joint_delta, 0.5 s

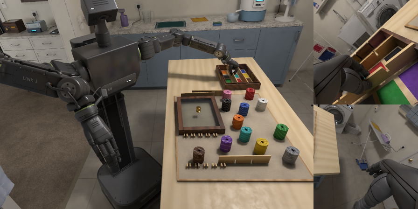R joints -23 128 28 118 91 -49 55, 503 -265 270, 0 0 -100, 100 0 0, 81, tips 13 -10 103, 18 89 104, 3 90 105, -11 90 102, -24 88 86. L joints 102 109 -117 76 68 -39 32, 290 759 52, 0 5 -100, -62 -78 -4, 0, tips 11 -34 104, 19 -45 105, 1 -46 105, -9 -36 47, -18 -35 43. Torso joints 732. Base. Camera 927 -396 723, -64 49 -59, 64 76 -7

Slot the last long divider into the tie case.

R499501501500500500500500 L498490468487502530515500t506471484i497517491m502515492r500500500l501500501 B500500500
